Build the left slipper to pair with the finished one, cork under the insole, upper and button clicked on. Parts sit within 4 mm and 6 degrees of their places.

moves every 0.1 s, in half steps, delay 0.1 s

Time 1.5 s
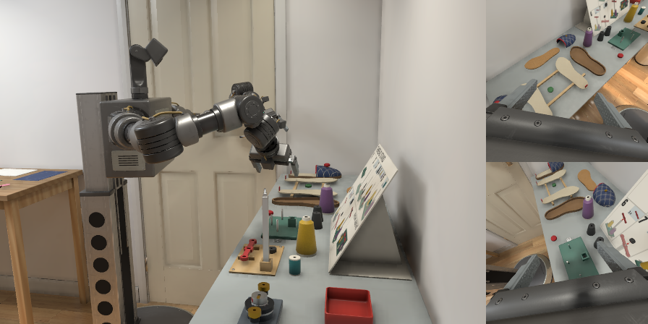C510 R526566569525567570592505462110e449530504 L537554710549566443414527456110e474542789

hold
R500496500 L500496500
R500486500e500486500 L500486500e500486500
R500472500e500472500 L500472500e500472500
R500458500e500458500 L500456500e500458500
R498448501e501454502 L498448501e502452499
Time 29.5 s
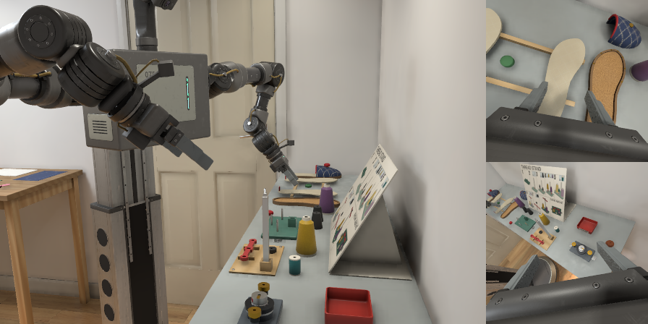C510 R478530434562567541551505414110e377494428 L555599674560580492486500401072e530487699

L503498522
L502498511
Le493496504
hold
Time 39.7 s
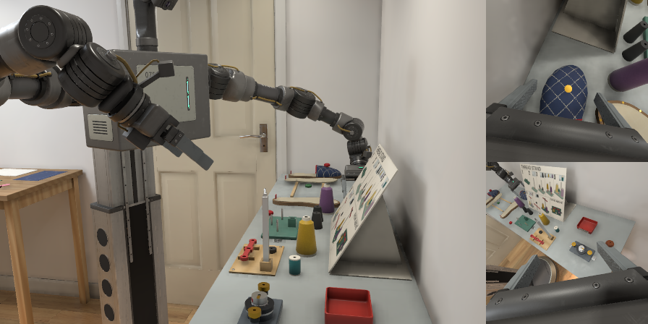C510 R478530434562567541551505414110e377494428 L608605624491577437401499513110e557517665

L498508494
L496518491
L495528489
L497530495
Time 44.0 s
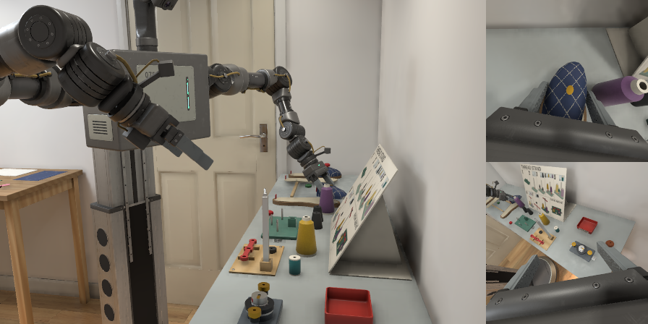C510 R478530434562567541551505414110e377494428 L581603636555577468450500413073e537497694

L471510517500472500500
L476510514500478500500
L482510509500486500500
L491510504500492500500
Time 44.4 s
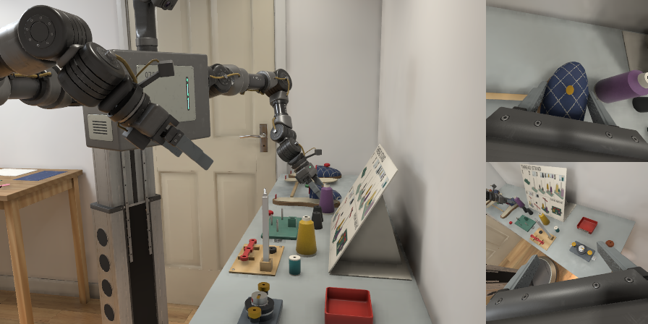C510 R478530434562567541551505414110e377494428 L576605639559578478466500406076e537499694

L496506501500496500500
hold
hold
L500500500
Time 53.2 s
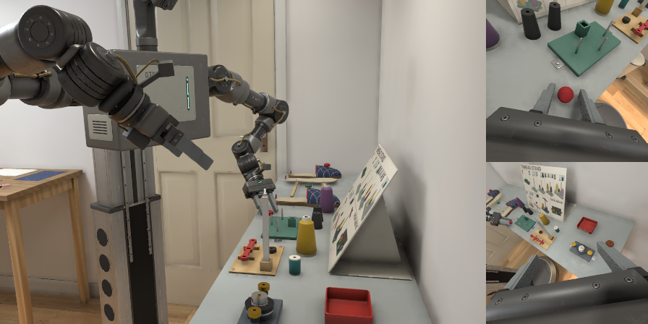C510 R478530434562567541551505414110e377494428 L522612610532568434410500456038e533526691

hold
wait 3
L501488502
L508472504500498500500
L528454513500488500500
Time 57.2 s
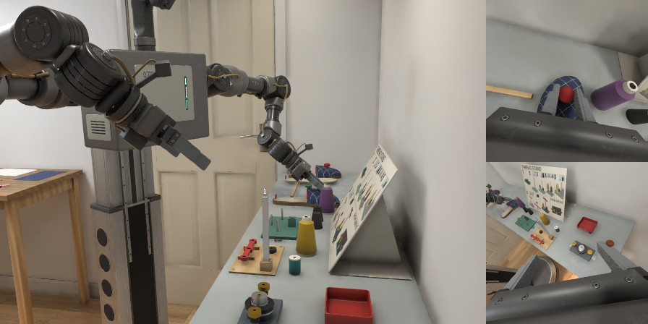C510 R477530434562567541551505414110e377494428 L576598639574565483477501403028e537505694

L500522500
L498514501
L500506500
L500500500
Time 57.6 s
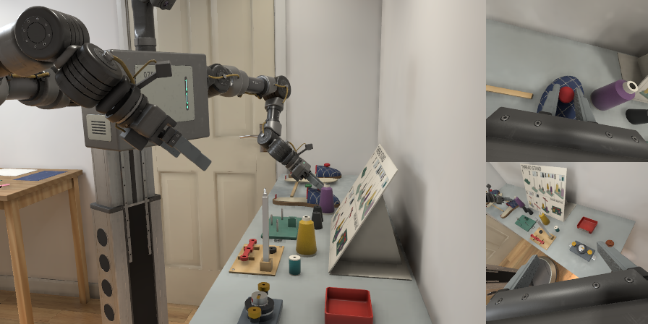C510 R478530434562567541551505414110e377494428 L576598639573566483477501403028e537504694

L500494500
L500488500
hold
hold
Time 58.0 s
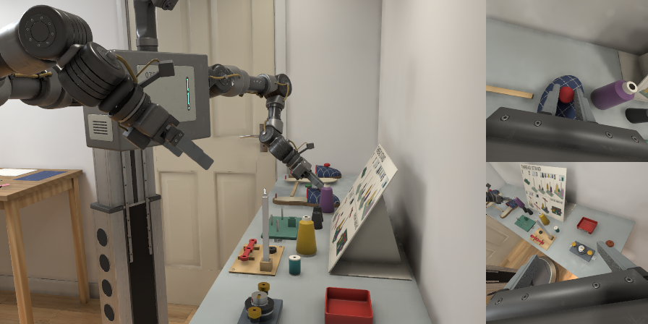C510 R478530434562567541551505414110e377494428 L576596639572568483476501403028e537501694

hold
hold
hold
L500506500
L497510499
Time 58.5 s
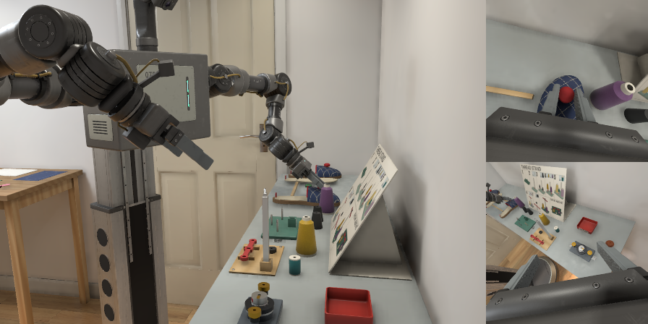C510 R478530434562567541551505414110e377494428 L576596639572568483476501403028e537502694

L497508499
hold
hold
L500500500500500500516
hold
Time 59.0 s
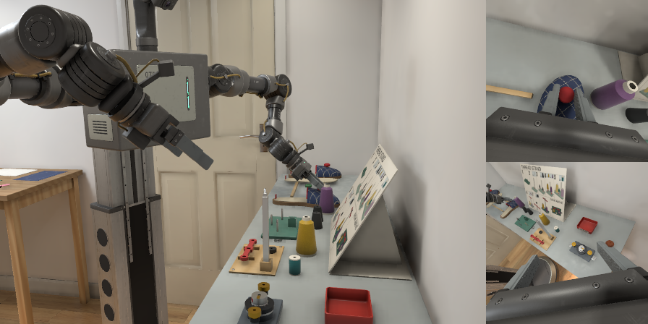C510 R478530434562567541551505414110e377494428 L576598639572568483476501403028e537503694

hold
hold
hold
hold
L500490500500500500540
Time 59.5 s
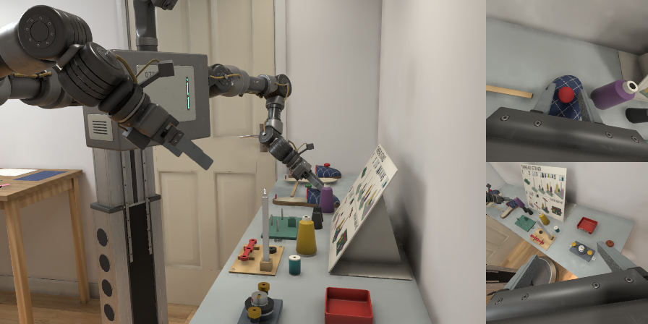C510 R478530434562567541551505414110e377494428 L576598639572568483476501403044e537503694

L498476501501500502540
L496452501501500504540
L490432499502500511538e479412519
L478422500505500518500e466390520
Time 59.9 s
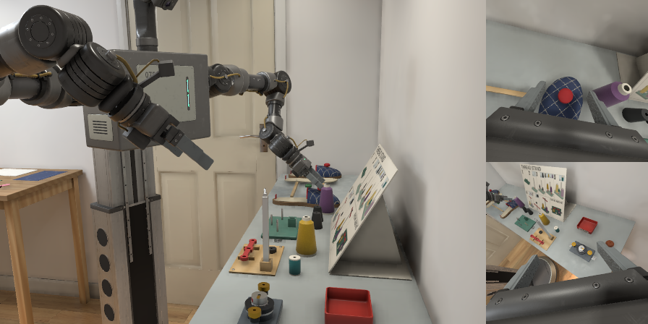C510 R478530434562567541551505414110e377494428 L575591639570569483476501403089e535493696

L465424501505500523500
L457440504505500523500
L457458504505500518500
L467476505504500514500
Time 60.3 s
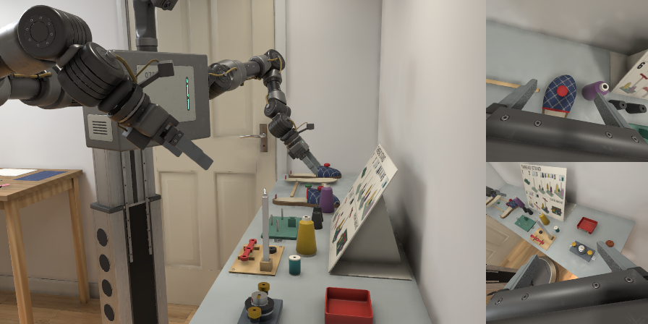C510 R478530434562567541551505414110e377494428 L568577639560579486476501403110e529474697

L478488503
hold
hold
hold
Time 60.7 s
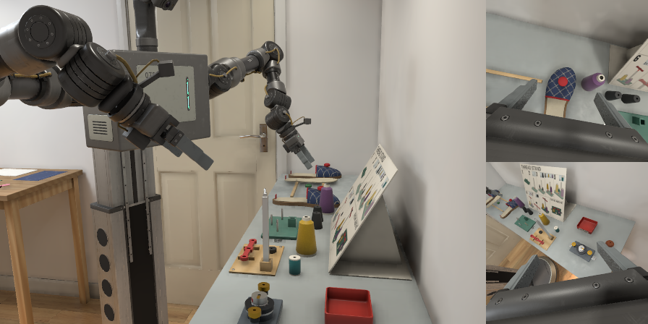C510 R478530434562567541551505414110e377494428 L564575640557581487476501403110e529471697

L500500500
hold
hold
hold
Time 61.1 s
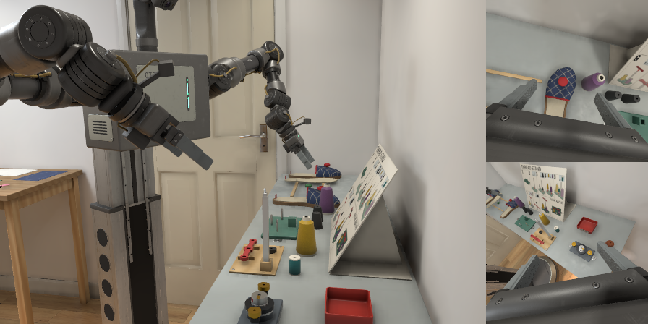C510 R478530434562567541551505414110e377494428 L564575640557581487476501403110e529471697

hold
hold
hold
hold
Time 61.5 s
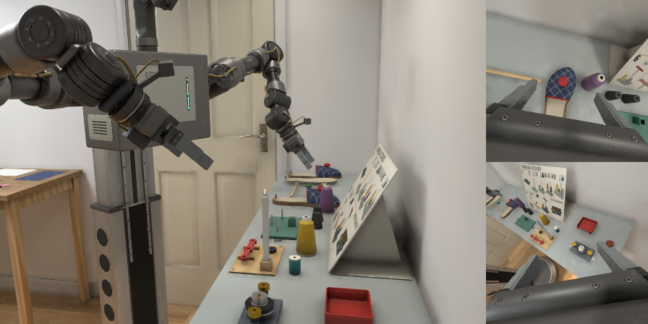C510 R478530434562567541551505414110e377494428 L564575640557581487476501403110e529471697

done
